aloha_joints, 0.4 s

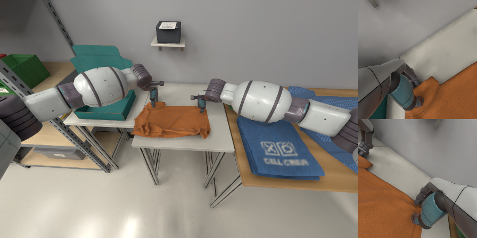R joints 96 43 -84 100 37 -65 67, 812 -138 22, 4 0 -100, 100 1 4, 27, tips 22 36 152, 30 82 154, 6 85 154. L joints 100 38 -83 85 53 -65 53, 864 158 24, -13 1 -99, -99 1 13, 33, tips 21 -32 153, 29 -85 154, 6 -85 154. Torso joints 432. Base. Head 0 48. Camera 216 0 584, 67 0 -74, 0 -100 0
[1.739, 0.658, -1.455, 1.480, 0.925, -1.137, 0.921, 0.27, 0.021, -0.032, 0.153, 0.029, -0.085, 0.154, 0.006, -0.085, 0.154, 1.678, 0.746, -1.473, 1.743, 0.649, -1.128, 1.170, 0.23, 0.022, 0.036, 0.152, 0.030, 0.082, 0.154, 0.006, 0.085, 0.154, 0.432, 0.000, 0.000, 0.000, 0.000, 0.839]

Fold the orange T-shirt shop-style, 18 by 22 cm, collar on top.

[1.736, 0.657, -1.456, 1.478, 0.923, -1.135, 0.921, 0.18, 0.022, -0.039, 0.152, 0.029, -0.080, 0.153, 0.006, -0.082, 0.153, 1.675, 0.746, -1.474, 1.743, 0.641, -1.126, 1.173, 0.10, 0.022, 0.044, 0.151, 0.030, 0.075, 0.153, 0.006, 0.079, 0.153, 0.432, 0.000, 0.000, 0.000, 0.000, 0.839]
